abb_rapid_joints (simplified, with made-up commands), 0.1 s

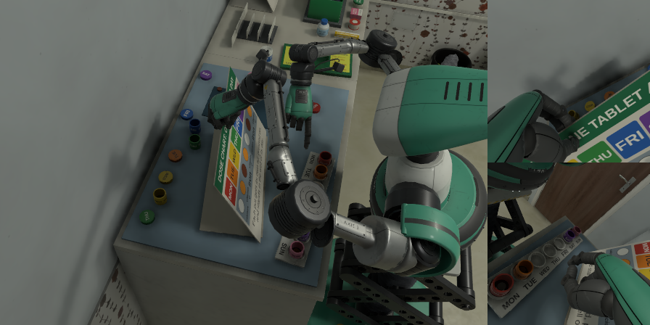R joints 81 70 -51 124 122 -84 -47, 372 -162 164, 0 1 -100, -20 98 1, 0, tips 33 78 95, 28 110 121, 6 40 64, -10 38 59, -22 37 55. L joints 132 16 -92 85 81 -91 78, 564 -24 274, 0 0 -100, -99 -17 0, 0, tips 15 -38 124, 24 -53 125, 6 -53 125, -10 -42 56, -22 -42 51. Torso joints 167. Base. Camera 335 755 1172, 13 -59 -79, -97 -25 2
T_ROB_R: MoveAbsJ [80.6,70.2,-50.5,124.0,121.8,-83.7,-46.6], v10, fine, tool0;
T_ROB_R: g_MoveTo 0.0;
T_ROB_R: Set_thumb [33.1,77.6,94.8];
T_ROB_R: Set_index [28.4,110.3,121.2];
T_ROB_R: Set_middle [5.6,40.0,64.2];
T_ROB_R: Set_ring [-9.9,37.8,58.8];
T_ROB_R: Set_little [-21.7,37.3,54.5];
T_ROB_L: MoveAbsJ [131.5,15.5,-92.2,85.5,80.7,-90.6,78.5], v10, fine, tool0;
T_ROB_L: g_MoveTo 0.0;
T_ROB_L: Set_thumb [14.9,-38.4,124.0];
T_ROB_L: Set_index [23.7,-52.9,125.0];
T_ROB_L: Set_middle [5.6,-52.8,124.9];
T_ROB_L: Set_ring [-10.2,-42.0,55.9];
T_ROB_L: Set_little [-21.7,-41.9,51.0];
Set_torso [167.2];
Set_base [0.0,0.0,0.0];

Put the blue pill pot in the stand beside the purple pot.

T_ROB_R: MoveAbsJ [82.6,72.9,-47.3,120.0,126.8,-90.1,-49.0], v300, fine, tool0;
T_ROB_R: Set_thumb [33.4,77.7,95.1];
T_ROB_R: Set_middle [5.4,39.2,64.8];
T_ROB_R: Set_ring [-9.9,38.0,58.9];
T_ROB_R: Set_little [-21.5,37.4,54.2];
T_ROB_L: MoveAbsJ [135.0,16.8,-91.7,94.9,77.4,-92.9,85.8], v400, fine, tool0;
T_ROB_L: Set_thumb [16.0,-50.9,119.7];
T_ROB_L: Set_index [22.3,-47.1,122.8];
T_ROB_L: Set_middle [5.3,-46.9,121.9];
T_ROB_L: Set_ring [-10.4,-42.2,55.8];
T_ROB_L: Set_little [-21.2,-41.9,50.9];
Set_base [-0.1,0.0,0.0];
